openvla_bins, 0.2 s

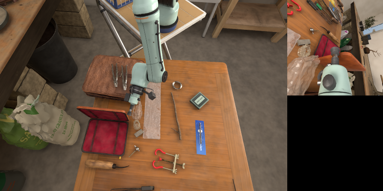R -64 86 628, -30 95 -7, -43 -20 -88, 40. Camera 757, 0 -43 -90

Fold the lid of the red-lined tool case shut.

118 144 121 132 136 152 255
